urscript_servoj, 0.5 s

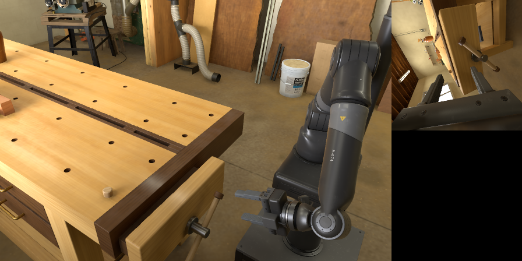R joints -105 37 0 100 -65 86 49, 103 561 968, 94 -1 -34, -34 -1 -94, 66. Camera -118 1110 1585, 47 -69 -55, -82 -57 0
servoj([-1.8399, 0.6460, 0.0021, 1.7511, -1.1333, 1.5004, 0.8475])
rq_move(101)

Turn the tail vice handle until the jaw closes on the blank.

halt
